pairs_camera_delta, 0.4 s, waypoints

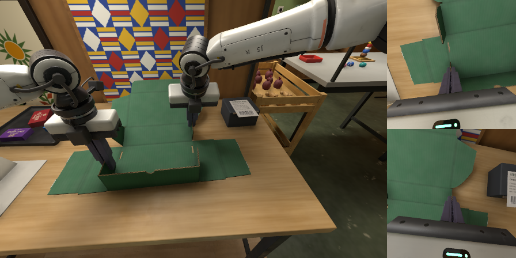R -7 -24 543, -5 47 88, 99 -6 9, 2. L -235 98 435, 0 76 65, 99 -7 7, 2. Base. Camera 1183, 0 -76 -64

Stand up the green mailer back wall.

R: position x=+24 y=+16 z=-22 rotation rx=+24.7 ry=-0.9 rz=+2.6 grip=-2 | L: position x=+15 y=-4 z=+4 rotation rx=-0.9 ry=+0.5 rz=+0.5 grip=-2 | base forward=+0 left=+0 turn_left=+0.0
